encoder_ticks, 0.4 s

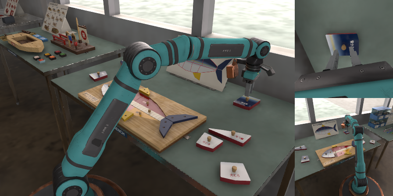R joints 35 31 67 0 82 -120, 794 -514 67, -1 0 -100, -100 8 1, 32. Base. Camera -371 -709 663, 72 49 -49, 55 -83 -3
2446,2398,2813,2047,2981,679,32,0,0,2048

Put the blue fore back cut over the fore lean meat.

2446,2400,2846,2047,2942,680,32,0,0,2048
